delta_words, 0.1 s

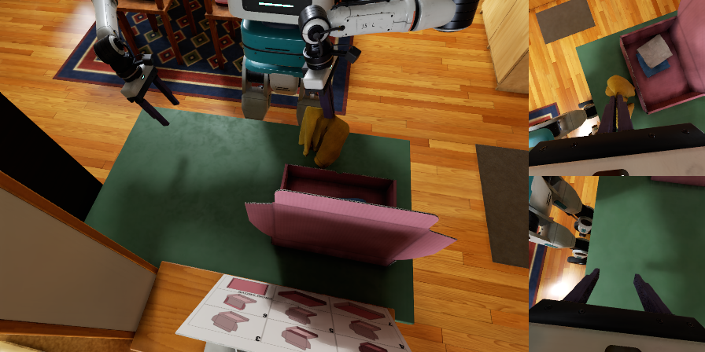R -362 786 696, 37 93 -8, -25 2 -97, 81. L 149 665 569, 25 96 -11, -39 0 -92, 4. Base. Camera 903, -4 87 49, 100 5 0

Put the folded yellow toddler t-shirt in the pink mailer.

R right 0 L down 14 away 1 ccw 7 close 3 B500500500
